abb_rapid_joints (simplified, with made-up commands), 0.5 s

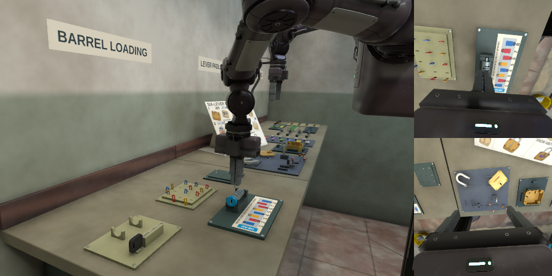R joints -19 131 24 118 -69 33 140, 417 -315 286, 0 0 -100, 0 -100 0, 110. L joints 96 50 -114 116 -71 -5 63, 402 205 81, 0 0 -100, -100 1 0, 2. Torso joints 797. Base. Camera 185 856 325, 42 -89 -19, -90 -43 3
T_ROB_R: MoveAbsJ [-19.1,131.2,23.8,117.6,-68.9,33.1,139.7], v10, fine, tool0;
T_ROB_R: g_MoveTo 110.0;
T_ROB_L: MoveAbsJ [96.0,50.5,-114.1,116.0,-70.7,-5.1,63.1], v10, fine, tool0;
T_ROB_L: g_MoveTo 2.0;
Set_torso [796.5];
Set_base [0.0,0.0,0.0];

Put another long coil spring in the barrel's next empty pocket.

T_ROB_R: MoveAbsJ [-19.0,131.3,23.8,117.6,-68.9,33.2,139.7], v10, fine, tool0;
T_ROB_L: MoveAbsJ [95.2,50.6,-114.5,115.6,-70.0,-5.9,62.4], v20, fine, tool0;
T_ROB_L: g_MoveTo 0.0;
